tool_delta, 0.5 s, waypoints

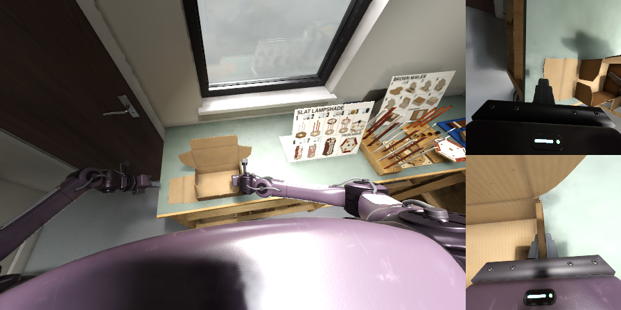R 45 763 338, -7 84 53, 99 0 13, 9. L -368 722 274, 43 86 27, 88 -47 12, 0. Base. Head -8 58. Camera 788, 0 85 53, 100 0 0

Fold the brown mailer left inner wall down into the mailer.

R500501501510501506491 L494495517497497499500 B500500500
